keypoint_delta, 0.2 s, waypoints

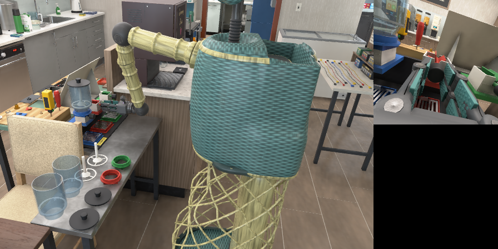R -464 779 1698, -98 3 19, 19 0 98, 29. Base. Camera 952, 2 46 89, 100 -4 0

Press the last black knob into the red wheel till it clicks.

R500501500505501529494501472 B500500500
